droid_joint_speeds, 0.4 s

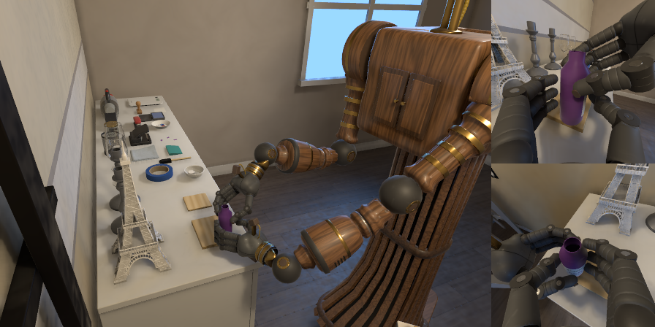R joints 4 -5 101 21 -56 59, 640 -128 111, 74 35 -57, 42 -91 0, 36, tips 0 -27 145, 23 23 146, 0 27 147, -23 24 146. L joints 35 -11 26 -86 65 149, 646 -118 81, 29 -96 0, -96 -29 0, 48, tips 0 34 145, 23 -32 146, 0 -32 146, -23 -32 146. Torso joints 847. Camera 970 587 707, -42 -78 -47, -89 46 3

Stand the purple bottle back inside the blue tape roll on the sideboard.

[0.01, 0.04, 0.00, 0.02, -0.01, 0.03, 0.83, 0.000, 0.001, 0.000, 0.000, 0.000, 0.000, 0.000, 0.000, 0.000, 0.000, 0.000, 0.000, -0.03, 0.01, 0.05, -0.01, 0.01, 0.02, 0.42, 0.000, 0.034, 0.000, 0.000, -0.036, 0.000, 0.000, -0.036, 0.000, 0.000, -0.036, 0.000, 0.000]
